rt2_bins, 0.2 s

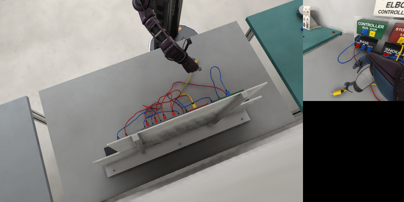R 268 -452 974, 15 59 -79, 88 -45 -17, 28, tips 12 11 104, 12 67 105, 6 36 62, -8 34 55, -18 32 50. Base. Camera 338 -1033 2058, -16 26 -95, 88 48 -2

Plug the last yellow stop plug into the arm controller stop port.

0 123 139 116 126 116 161 165 128 128 128 128 128 128 128 128 128 128 128 128 128 128 128 128 128 128
